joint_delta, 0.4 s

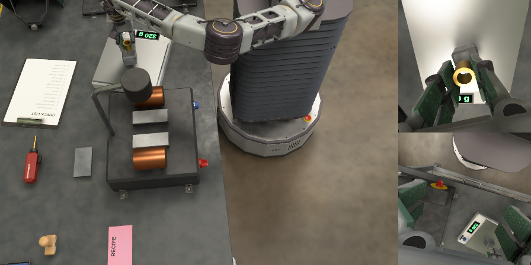R joints 128 38 -74 116 -44 108 -90, 298 -74 1274, 0 0 -100, 0 100 0, 112. L joints 111 36 -109 80 109 -87 -49, 654 200 1027, -1 -1 -100, 100 1 -1, 28. Torso joints 300. Camera 425 1177 2134, 0 -47 -89, -100 8 -4

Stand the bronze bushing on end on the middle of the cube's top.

L494496500492493508497472
